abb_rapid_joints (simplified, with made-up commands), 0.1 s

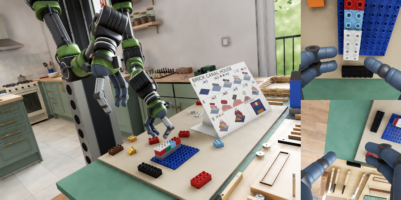R joints 4 21 96 -37 -97 -124, 600 -320 316, 0 0 -100, -33 94 0, 45, tips 0 -32 145, 12 30 146, -12 31 146. L joints -39 17 65 -28 -48 -132, 532 -96 101, 2 -5 -100, 100 -7 2, 37, tips 0 28 129, 12 -27 131, -12 -27 130. Torso joints 813. Base. Camera 1103 -653 467, -70 66 -25, 71 69 -17
T_ROB_R: MoveAbsJ [3.6,21.3,95.6,-36.7,-96.8,-124.2], v10, fine, tool0;
T_ROB_R: g_MoveTo 45.4;
T_ROB_R: Set_thumb [0.0,-32.0,145.4];
T_ROB_R: Set_index [11.5,30.3,146.1];
T_ROB_R: Set_middle [-11.5,30.8,146.3];
T_ROB_L: MoveAbsJ [-38.7,16.9,65.2,-27.6,-48.4,-131.8], v10, fine, tool0;
T_ROB_L: g_MoveTo 37.3;
T_ROB_L: Set_thumb [0.0,27.6,129.3];
T_ROB_L: Set_index [11.5,-26.9,130.5];
T_ROB_L: Set_middle [-11.5,-26.5,130.4];
Set_torso [812.9];
Set_base [0.0,0.0,0.0];

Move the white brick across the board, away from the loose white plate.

T_ROB_R: Set_thumb [0.0,-31.7,144.7];
T_ROB_R: Set_middle [-11.5,31.0,146.3];
T_ROB_L: g_MoveTo 39.3;
T_ROB_L: Set_thumb [0.0,29.6,131.2];
T_ROB_L: Set_index [11.5,-27.9,132.5];
T_ROB_L: Set_middle [-11.5,-28.5,132.4];
Set_base [-0.1,0.1,0.0];
